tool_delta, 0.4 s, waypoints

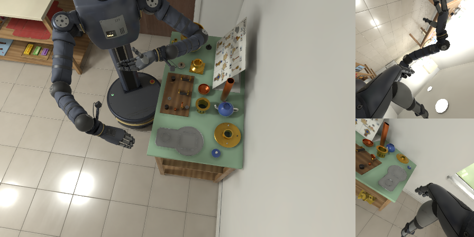R -263 1030 346, 0 100 0, 99 0 -15, 96, tips 15 -12 123, 21 106 124, 4 106 125, -13 107 122, -28 104 102. L -215 798 639, -70 -68 -23, 61 -73 30, 96, tips 15 12 123, 21 -106 124, 4 -106 125, -13 -107 122, -28 -104 102. Base. Camera 1313, 1 92 40, 100 -1 0

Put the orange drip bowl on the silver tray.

R500500501 L579559423447575454500t500500500 B500500499
